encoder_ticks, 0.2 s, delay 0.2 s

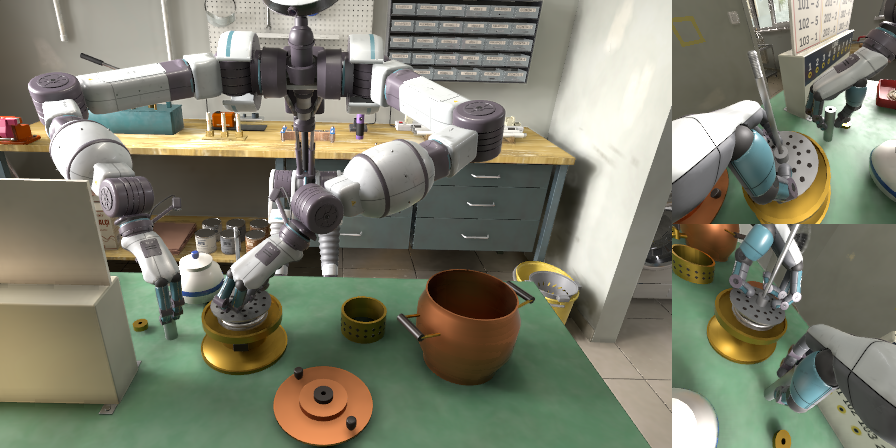R joints 104 61 -101 105 70 -38 18, 725 -253 894, 0 0 -100, 83 56 0, 16, tips 21 39 153, 30 75 154, 6 76 155. L joints 105 31 -99 92 82 -34 36, 748 -92 931, -21 -32 -92, -82 58 -1, 20, tips 24 -29 133, 25 -86 135, 9 -54 92. Torso joints 485. Base. Camera 1518 78 1482, -90 2 -43, 1 100 2
3228,2738,904,3237,2842,1620,2253,16,21,39,153,30,75,154,6,76,155,3240,2398,919,3096,2979,1658,2454,20,24,-29,133,25,-86,135,9,-54,92,485,0,0,2048

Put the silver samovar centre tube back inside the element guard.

3236,2743,909,3245,2849,1608,2252,1,22,46,151,30,71,153,6,74,154,3277,2413,932,3101,3021,1624,2412,21,25,-30,133,25,-87,135,9,-54,93,485,0,0,2048
